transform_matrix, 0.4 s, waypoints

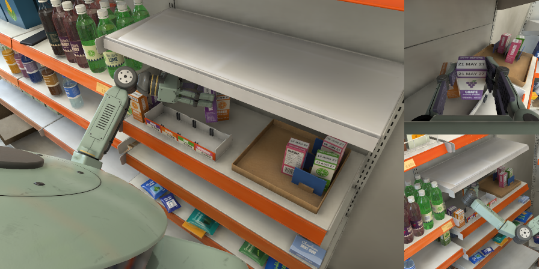R 815 1 901, 22 -94 -24, -97 -23 0, 51. Base. Camera 70 -172 1417, 72 19 -67, 22 -97 -4
matrix: 0.058 -0.973 0.223 0.815 -0.235 -0.230 -0.944 0.001 0.970 0.003 -0.242 0.901; gripper: 0.051
base: 0.000 0.000 0.000

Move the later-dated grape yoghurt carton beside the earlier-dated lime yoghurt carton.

matrix: 0.180 -0.754 0.632 0.883 -0.203 -0.657 -0.726 0.063 0.963 0.003 -0.271 0.888; gripper: 0.049
